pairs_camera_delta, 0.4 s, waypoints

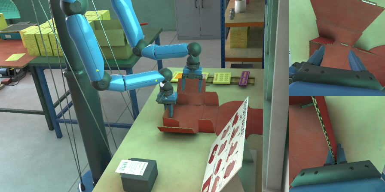R 131 93 1719, 13 87 47, -94 -4 34, 8. L 252 -40 1751, 1 87 49, 98 9 -18, 76. Base. Camera 925, -12 -87 -47

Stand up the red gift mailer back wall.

R: position x=+1 y=+3 z=+1 rotation rx=+0.1 ry=+0.1 rz=+0.6 grip=-1 | L: position x=+42 y=-16 z=-10 rotation rx=-5.5 ry=-32.4 rz=-17.0 grip=-6 | base forward=+0 left=+0 turn_left=+0.0
